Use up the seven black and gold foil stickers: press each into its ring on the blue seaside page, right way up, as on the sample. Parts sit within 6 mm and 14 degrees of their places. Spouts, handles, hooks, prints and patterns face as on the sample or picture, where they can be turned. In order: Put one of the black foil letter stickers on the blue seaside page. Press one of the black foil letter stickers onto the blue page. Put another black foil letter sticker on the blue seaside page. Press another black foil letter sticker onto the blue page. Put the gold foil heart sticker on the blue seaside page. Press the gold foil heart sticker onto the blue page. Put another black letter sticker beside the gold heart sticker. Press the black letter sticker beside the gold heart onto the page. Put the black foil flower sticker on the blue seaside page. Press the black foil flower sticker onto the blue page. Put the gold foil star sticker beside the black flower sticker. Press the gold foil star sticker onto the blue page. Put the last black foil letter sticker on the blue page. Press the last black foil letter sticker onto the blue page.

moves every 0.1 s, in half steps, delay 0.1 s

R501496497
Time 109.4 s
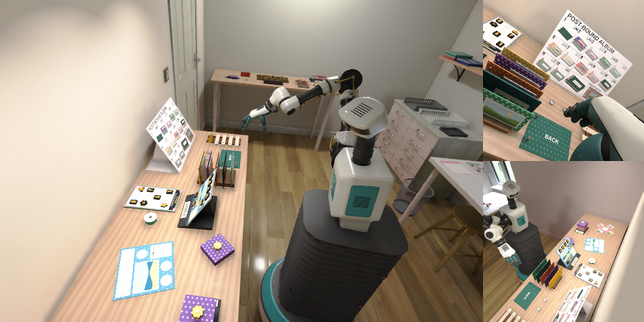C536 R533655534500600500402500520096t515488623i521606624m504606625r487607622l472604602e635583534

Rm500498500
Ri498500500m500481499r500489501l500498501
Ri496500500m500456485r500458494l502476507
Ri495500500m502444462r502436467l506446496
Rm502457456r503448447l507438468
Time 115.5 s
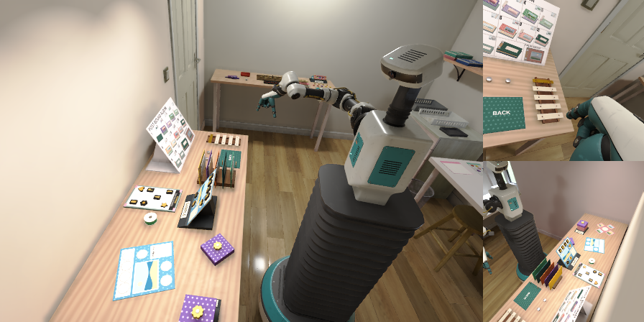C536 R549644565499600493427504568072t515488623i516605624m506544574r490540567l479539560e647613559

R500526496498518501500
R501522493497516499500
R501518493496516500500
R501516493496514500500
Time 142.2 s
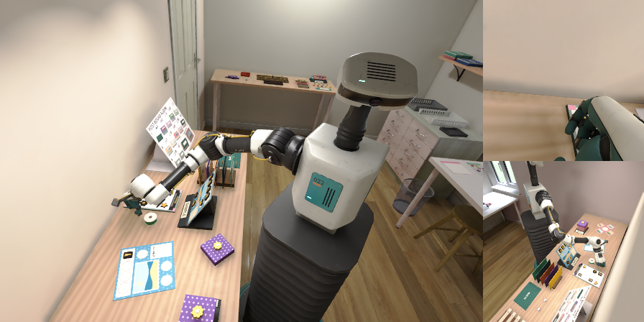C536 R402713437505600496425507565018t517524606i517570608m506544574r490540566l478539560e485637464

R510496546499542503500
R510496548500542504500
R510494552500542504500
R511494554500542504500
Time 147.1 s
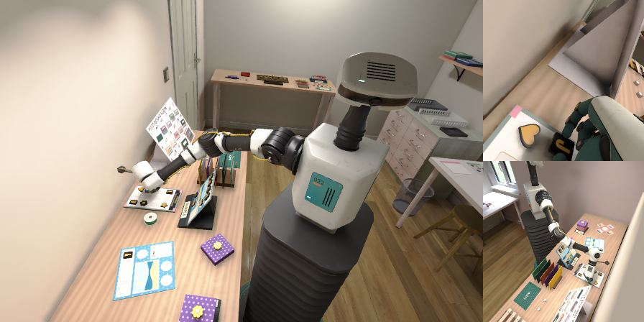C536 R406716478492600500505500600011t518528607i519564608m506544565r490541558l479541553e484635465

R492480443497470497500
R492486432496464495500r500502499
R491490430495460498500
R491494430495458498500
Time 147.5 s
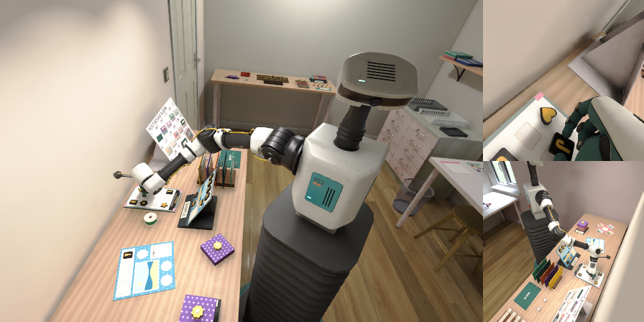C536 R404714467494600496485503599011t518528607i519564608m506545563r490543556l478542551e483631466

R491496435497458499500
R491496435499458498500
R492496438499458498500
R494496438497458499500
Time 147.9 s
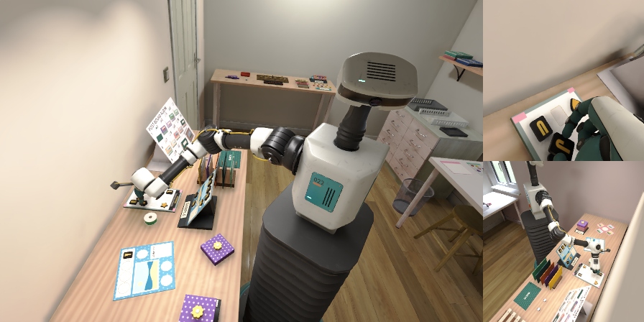C536 R402714454497600493457505590011t518528607i519564608m506545563r490543556l478542551e484632466

R496494441497458499500
R496494441499458498500
R494494442499460498500
R494494442499460498500
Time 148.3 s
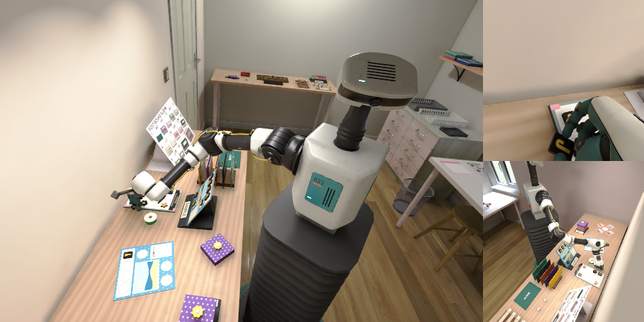C536 R401713442501600492433506574011t518528607i519564608m506545563r490543556l478542551e484634466

R494490442500458500500
R497490443500458500500
R497488443500458500500
R497488445500460500500
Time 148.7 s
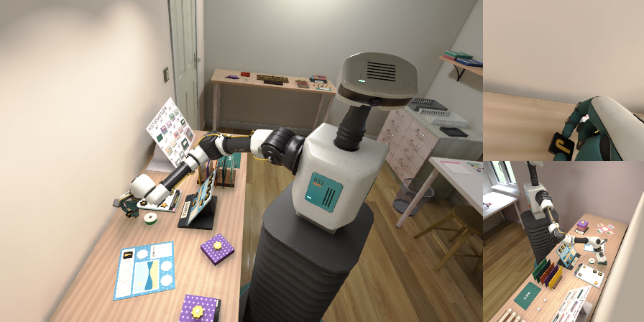C536 R399712430504600493415507552011t518528607i519564608m506545563r490543556l478542551e485638464

R497488445500460500500
R497488445498458501500
R497486445498458501500
R497486445500458500500t502511495
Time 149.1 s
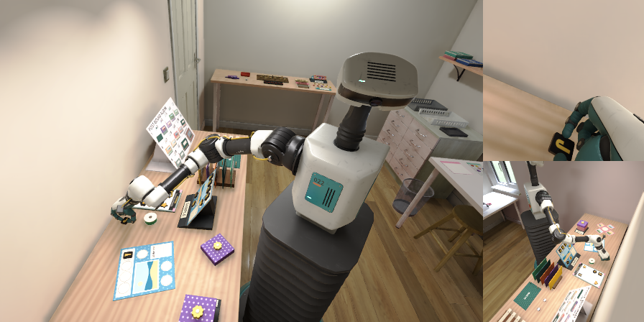C536 R398710420505600494403507525011t518528607i519564608m506545563r490543556l478542551e485640462

R500486446500460500500
R500484446500458500500
R501482448500458500500
R501484448500458500500
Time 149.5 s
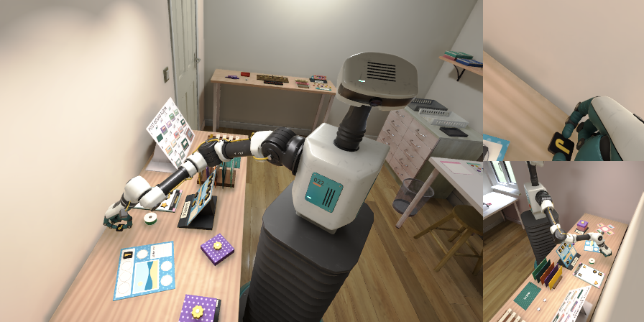C536 R398708409507600496400507497011t519528607i519564608m506545563r490543556l478542551e485643459

R501484450500460500500
R501484450498460501500
R501482450498460501500
R504484451500460500500
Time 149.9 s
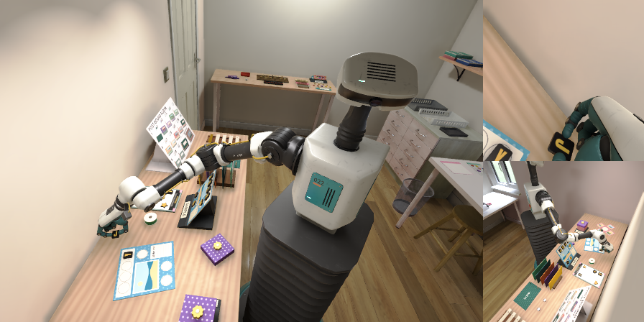C536 R397705399508600498405507469011t519528607i519564608m506545563r490543556l478542551e483646455

R505482453500462500500
R507484452500462500500
R507484454498462501500
R507484454498460501500
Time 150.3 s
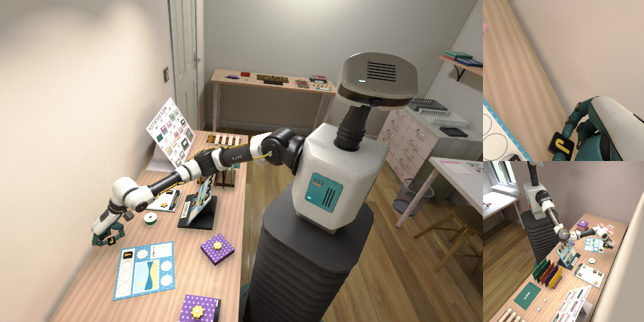C536 R398703389508600500417507445011t519528607i519564608m506545563r490543556l478542551e482648449

R508484456498460501500
R509484453498460501500
R512486454500460500500
R514488454500458500500
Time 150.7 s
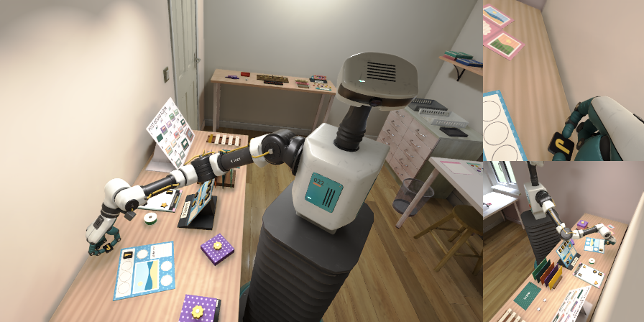C536 R399700380508600501435506424011t519528607i519564608m506545563r490543556l478542551e479650442

R516490455498458501500
R517490457498458501500
R520494458498458501500
R522498459497458499500
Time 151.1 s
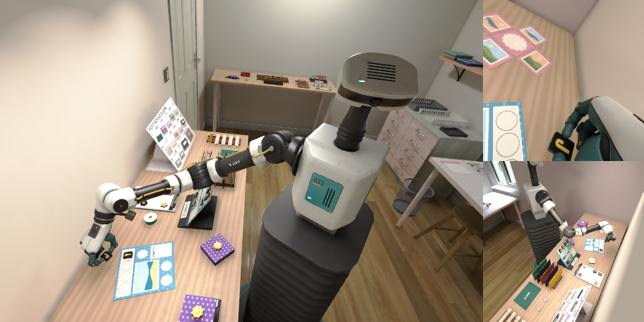C536 R402699372507600503460505409011t519528607i519564608m506545563r490543556l478542551e477652432

R526506462497460499500
R530512462497460499500
R535522464497458499500
R539534467497458499500
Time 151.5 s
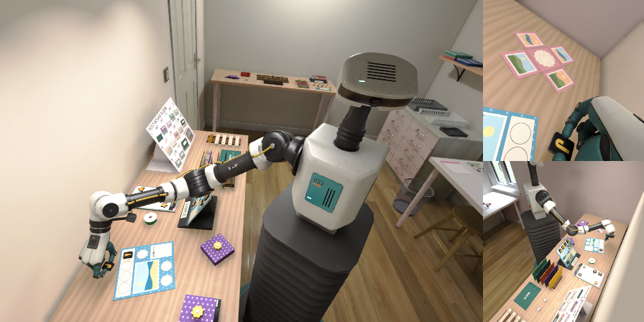C536 R406701364507600503487504401011t519528607i519564608m506545563r490543556l478542551e476653422

R545552471497460497500
R546564475495464498500
R541562484495470498500
R531550492497480499500
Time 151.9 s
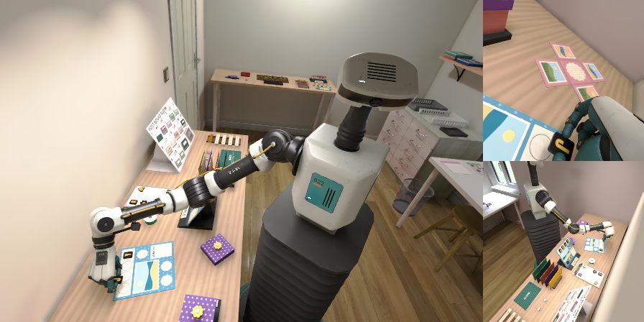C536 R415713358508600502514501401011t519528607i519564608m506545563r490543556l478542551e477655412

R518526497500490500500
hold
R503496501
R503496501
hold
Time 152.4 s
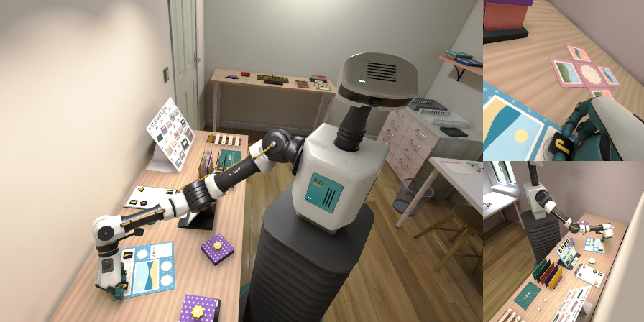C536 R417718357509600502521500402011t519528607i519564608m506545563r490543556l478542551e478655408

R503502501500498500500
R501510504500492500500
R504514505500490500500
R505512502
R504506500
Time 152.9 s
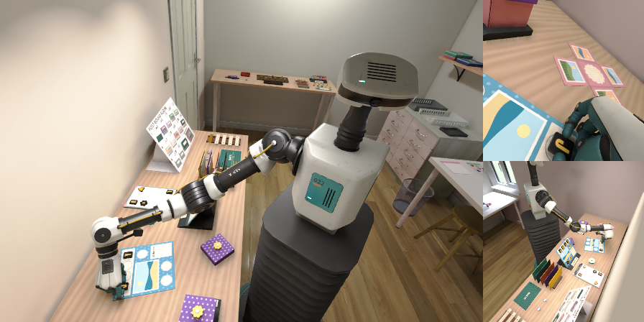C536 R417721357509600502525500403011t519528607i519564608m506545563r490543556l478542551e477654404

hold
hold
Rt500508496i500491496
R503494501t500503499i500497499
R503486503t500499500i500501500
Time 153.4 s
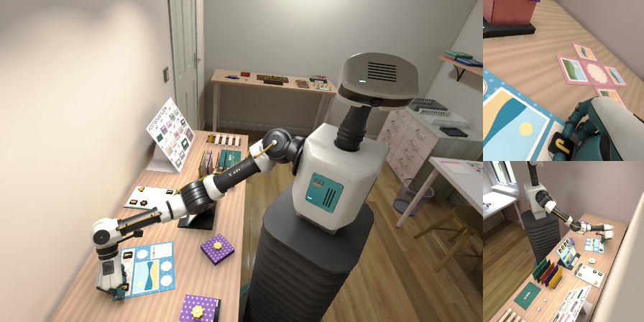C536 R417722357509600502526500403011t519528607i519564609m506545563r490543556l478542551e476653403

R502478506t500496500i501503500
R501478519t500494501i500505500
R500488532t499496500i499506500m500499505r500498504l501498502
R499498530i498504499m500498507r500499503l500498505
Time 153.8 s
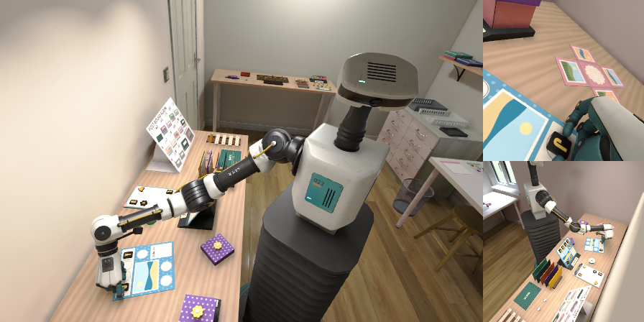C536 R417719360508600502525500403018t519524608i519567609m506545563r490543556l478542551e477654406

R500504517m500498508r500498507l500499504
R503510503t499501499m500500506r500500504l500499503
R504512499m500501504r500499503
Rr500500502l500500502
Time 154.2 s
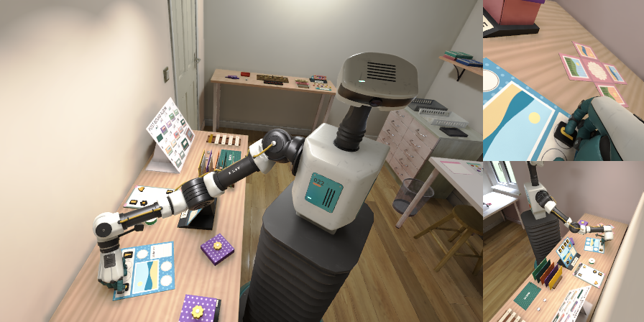C536 R416721362509600502525500403018t517523607i517570607m506543572r490541562l478539556e476654408

R505504502r500500502l501500502
Ri499501502m500500501r500500502
Ri499502502r500500502l501500502
Ri499502503
R503496503r500499501
R503484503i499503503r500499501l500500501
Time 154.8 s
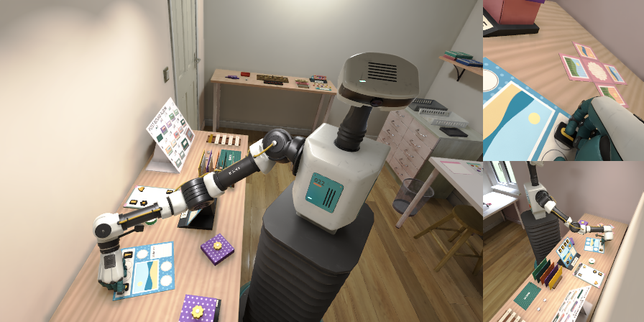C536 R416721362509600502526499403017t517524606i517569606m506544574r490541565l479539559e476653407

R499472503501504502500i499503503
R493460503501510502500i500501501
R479448506500520504500i500499499
R468438511500530504500
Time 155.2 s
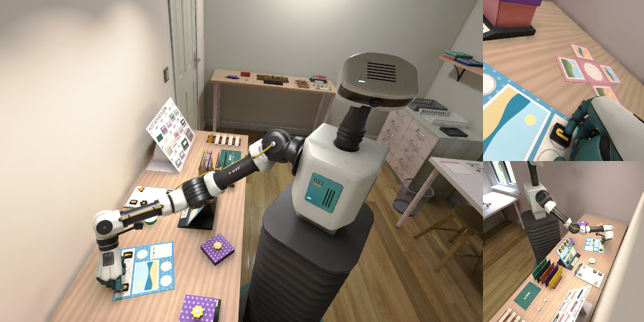C536 R415717363508600502523500403019t517524606i516572610m506544574r490540566l479539560e476654411

R461434516500538506500
R463440519500540506500
R467454524500540506500
R468464528500540506500
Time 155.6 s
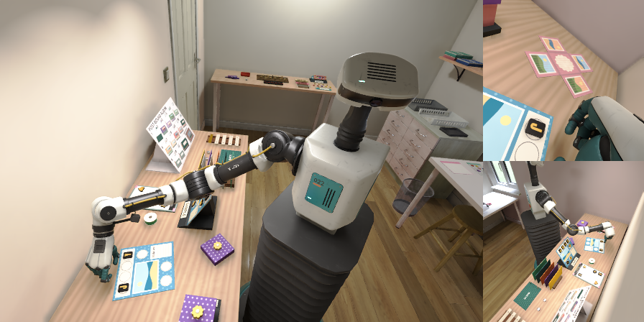C536 R408706365505600501499501400018t517524606i517570608m506544574r490540566l479539560e476653421

R473474530500540506500
R477480533500540506500
R480488536502540506500
R481492538502540506500
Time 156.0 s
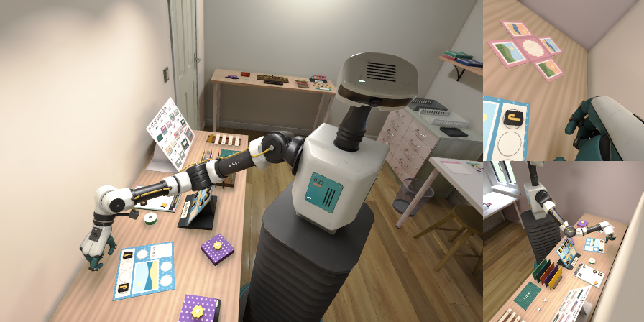C536 R401701371501600500472501404018t517524606i517570608m506544574r490540566l479539560e477652431

R484498541501540504500
R487502544501540504500
R490504545501540504500
R494506543501538504500
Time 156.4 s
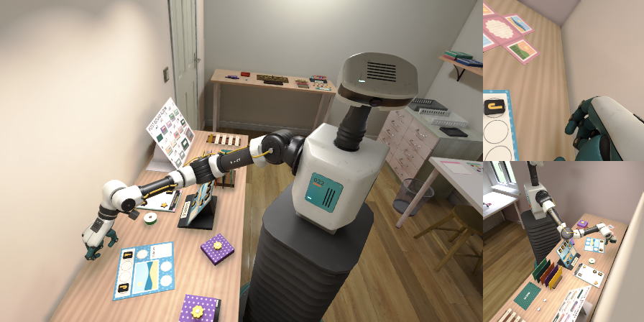C536 R397700380498600502446501416018t517524606i517570608m506544574r490540566l479539560e479651440

R495508545503536503500
R496510545503536503500
R499510546503536503500
R500512548503536503500
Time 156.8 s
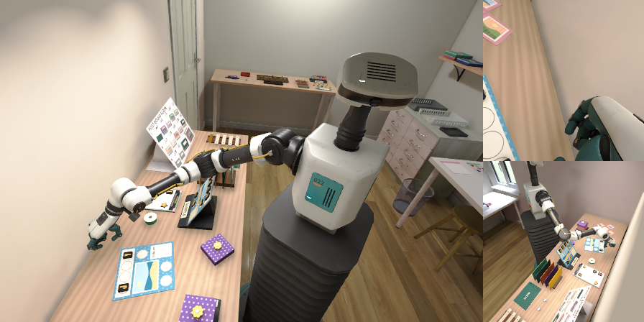C536 R396703389497600504427501432018t517524606i517570608m506544574r490540566l479539560e482649448

R500512549503536503500
R501512551503536503500
R503514555503538501500
R505514556503538501500
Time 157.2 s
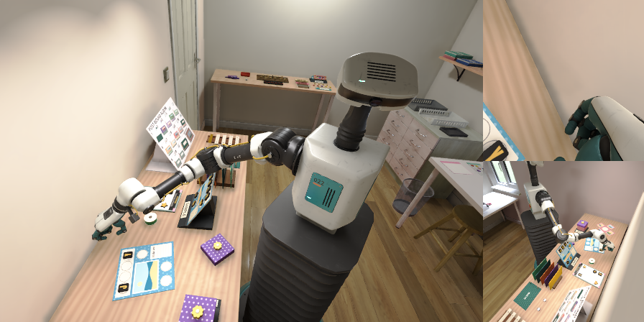C536 R395705399497600507412500452018t517524606i517570608m506544574r490540566l479539560e484648454

R505514561503538501500
R506514562503540501500
R506514564503540501500
R507512566503540501500
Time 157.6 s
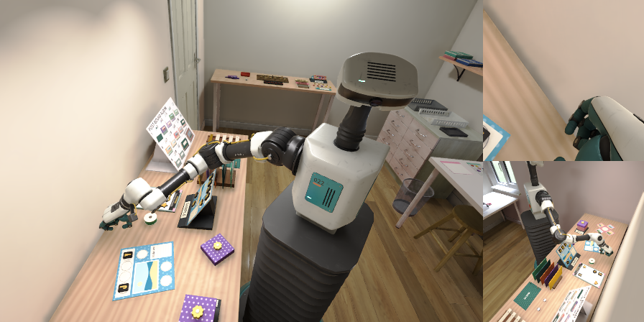C536 R396709411498600509403500477018t517524606i517570608m506544574r490540566l479539560e486645459

R507510571504542500500
R507508571504542499500
R508506574502542499500
R506504575502540499500
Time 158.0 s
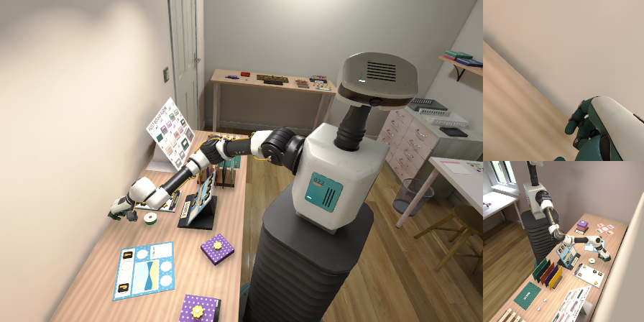C536 R397712425501599511400500506018t517524606i517570608m506544574r490540566l479539560e487642463

R507502577502540499500
R506500579502540499500
R504496585503542501500
R501496588502540499500
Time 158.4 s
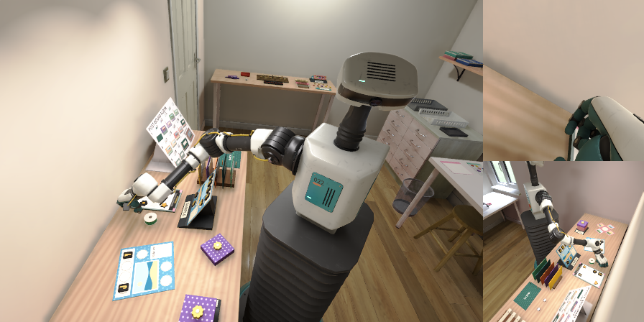C536 R398713440504599511406501533018t517524606i517570608m506544574r490540566l479539560e485635466

R499494593500540500500
R497494600500540500500
R492498604501538502500
R489504601499536503500
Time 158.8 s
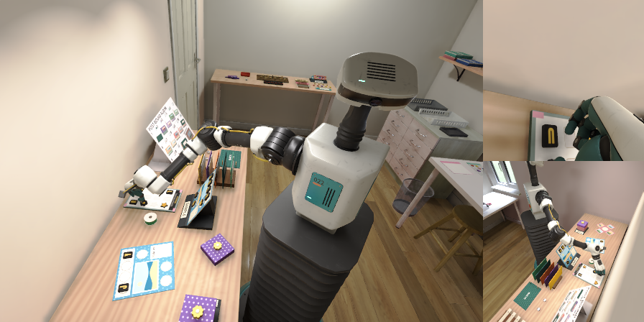C536 R398713459507599510419500558018t517524606i517570608m506544574r490540566l479539560e483628468

R489510586499528503500
R494512561498518501500
R500508532500508500500
R503500512
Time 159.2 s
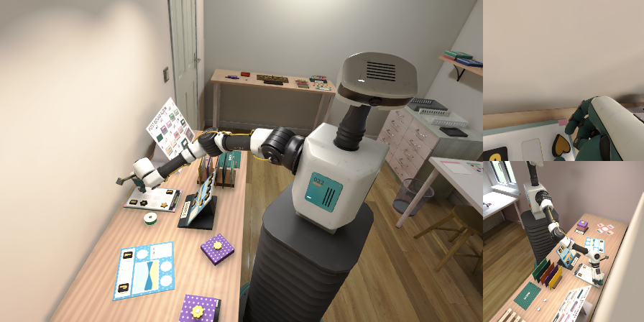C536 R395716477508599506432501573018t517524606i517570608m506544574r490540566l479539560e484635465

hold
hold
R502506499501500502500t500499500i500501499
R501518497
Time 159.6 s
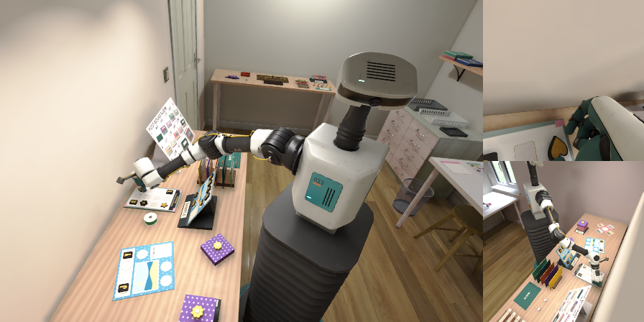C536 R395717479508599507433501574018t517524606i517570608m506544574r490540566l479539560e485637464

R504520494
R504510494
Rt500499500
hold
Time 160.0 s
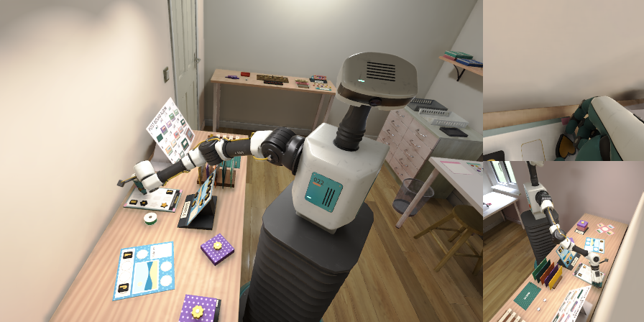C536 R395721478508599507433500574020t517523606i517571607m506544574r490540566l479539560e485643461

hold
Rt500505500i500496501
hold
Ri500496501
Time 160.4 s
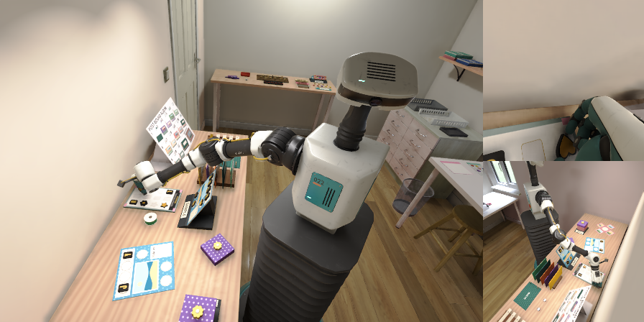C536 R395721478507599507433500574018t517524607i517570607m506544574r490540566l479539560e485643460

R504496499t500498500i501495500
Ri501495500
Ri501495500
Ri501495500
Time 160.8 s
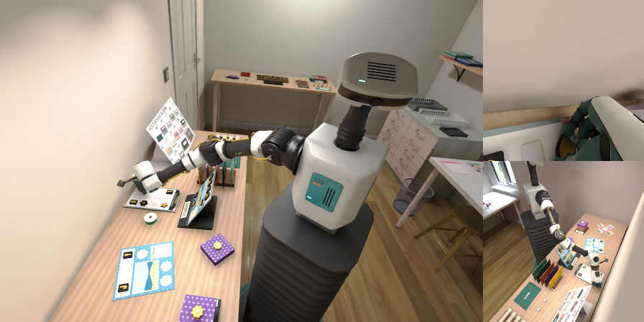C536 R395721478507599507433500574017t517523607i518565608m506544574r490540566l479539560e485643460

Rt500501500i500499500
Rt500505498i500496498m500500499r500500499l500500499
Rt500509497i501493496m500500497r500500497l500500497
Rt501511496i502490495l501500497
Ri502489495m500500497r500500497
R504494499t501510496i502487494m500500497r500500497l501501498
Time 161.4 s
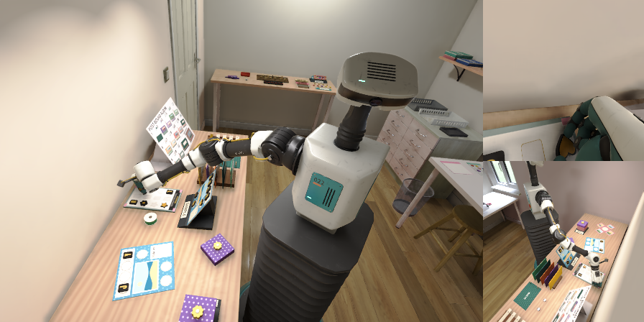C536 R395721478508599507433500574014t517525607i518565608m506544572r490540564l479539557e485643460

R502488499m500500497l501500498
R502478499t500510496i502488495m500500497r500500497l500500498
R502466499i502488494m500500497r500500497l500500498
R506468498
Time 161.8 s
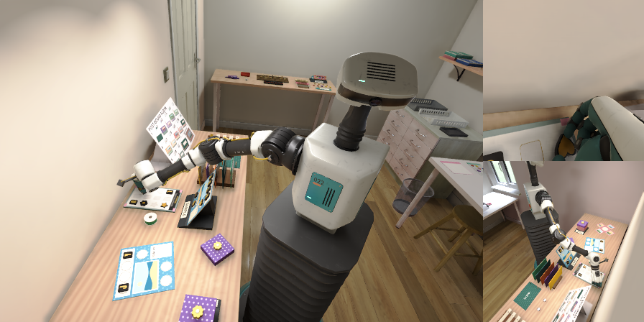C536 R395719478508599507433500574014t518525607i517565608m506544568r490540561l479540555e485641462

R506478498i502487494m500500497r500501497l500501498
hold
hold
Rm500501498r499501499l500501499
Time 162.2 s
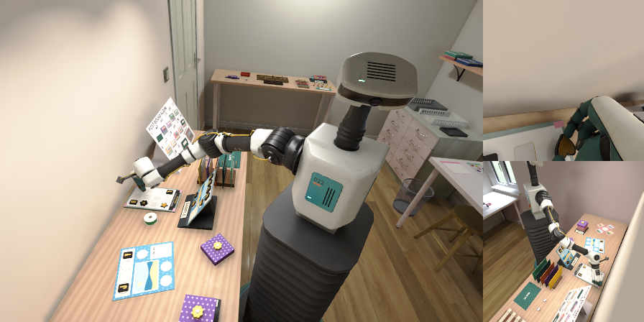C536 R395716478507599507433500574014t518526608i517565608m506544565r490541558l479540553e484636465

R505494496
R510488477499498496500
R515482453496494491500t499510495r500501499l500501499
R522480422497486486500
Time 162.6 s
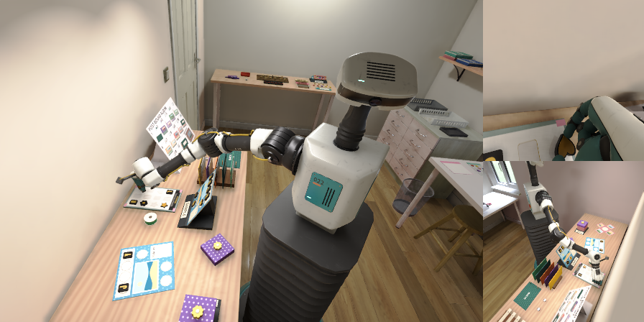C536 R395715476509599506432502573014t518526608i517565608m506545563r490541557l478542552e484635465

R528484403495476483500
R524488400496468484500
R519492408498464486500
R512496418500462489500
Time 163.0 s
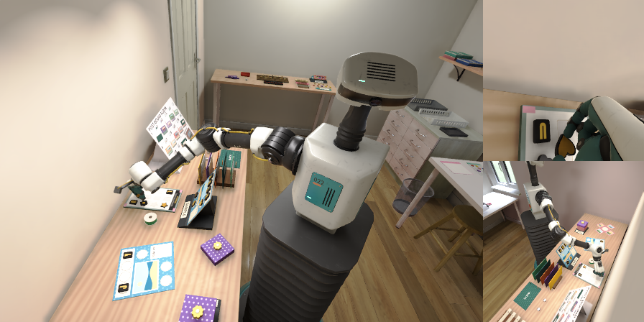C536 R400713457518598506421511560014t518526608i517565608m506545563r490542556l478542551e482629466

R510496427501460491500
R508496434500460494500
R508496439500460496500
R505496442500460496500
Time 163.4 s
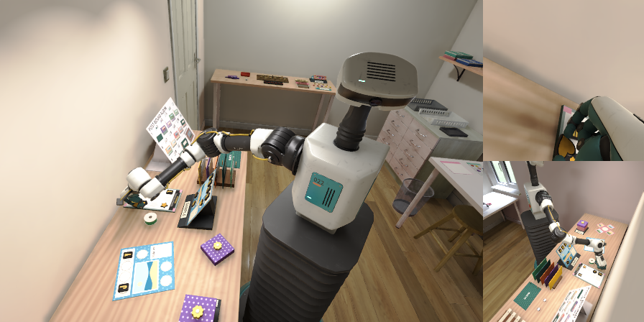C536 R401713443522597512408516537014t518526608i517565608m506545563r490542556l478542551e483634464

R504494447501460497500
R502492447499460498500
R504492451499460498500t498510494r500501500
R503492454501460497500
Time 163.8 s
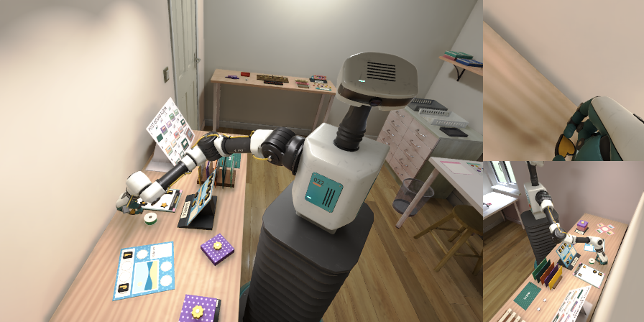C536 R401713433519596519402518510014t518526608i517565608m506545563r490542556l478542551e484638463

R503494454502458499500
R503494458500460500500
R503492460498460501500
R504492462500460500500
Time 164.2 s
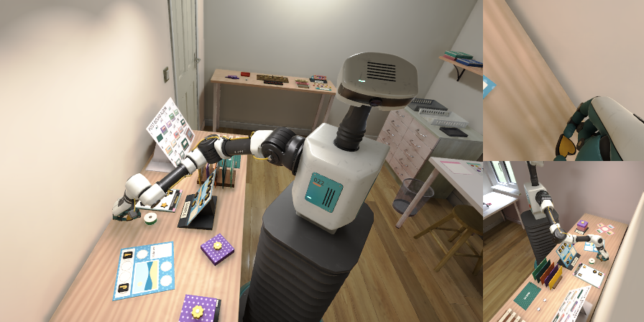C536 R401712424514596524403519482014t517526607i517565609m506545563r490543556l478542551e484640461

R504492462500460500500
R505494464498460501500
R505492465498460501500
R506492467498460501500
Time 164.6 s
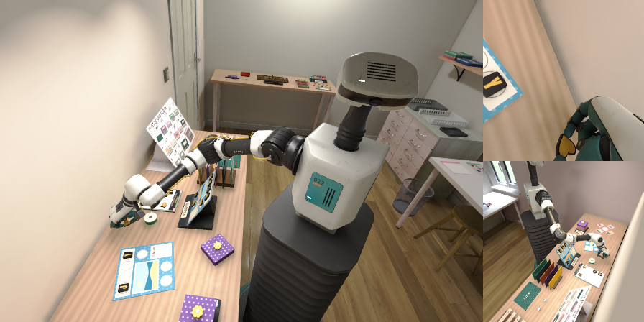C536 R401711417507596526412518456014t517526607i517565609m506545563r490543556l478542551e484640461

R506492467498460501500
R507494469498460501500
R507496469498460501500
R508496471498460501500
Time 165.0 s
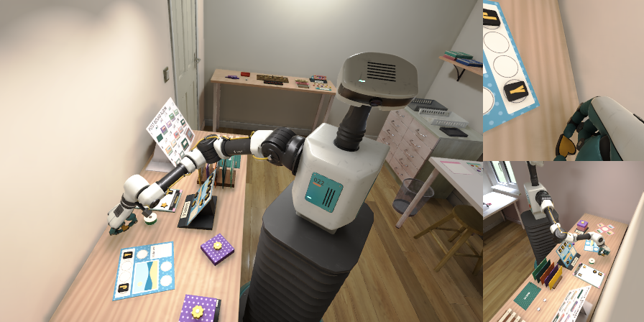C536 R402711411499596526428517433014t517526607i517565609m506545563r490543556l478542551e483640460

R508496473498460501500
R510496477498460501500
R510496477497462499500
R511498478497462499500
